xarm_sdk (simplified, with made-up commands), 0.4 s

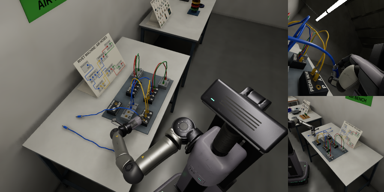R 82 -455 111, -72 -28 -64, -70 27 66, 1, tips 16 30 89, 15 49 91, 6 38 52, -8 36 47. Base. Camera 511 87 1118, -41 -51 -76, -80 59 4
arm.set_servo_cartesian([82.4, -455.5, 111.0, 133.9, -22.8, -89.2])
arm.set_gripper_position(13)
arm.move_thumb(16.2, 29.9, 89.1)
arm.move_index(15.2, 49.1, 91.2)
arm.move_middle(5.5, 38.3, 52.4)
arm.move_ring(-8.4, 36.3, 46.6)
base.move(0.0, 0.0, 0.0)

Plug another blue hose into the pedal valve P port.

arm.set_servo_cartesian([79.9, -456.2, 113.1, 157.8, -44.5, -107.1])
arm.set_gripper_position(0)
arm.move_thumb(16.7, 39.5, 84.3)
arm.move_index(17.8, 37.3, 83.4)
arm.move_middle(5.5, 38.3, 51.6)
arm.move_ring(-8.4, 37.0, 45.8)
base.move(-0.1, 0.1, 0.0)
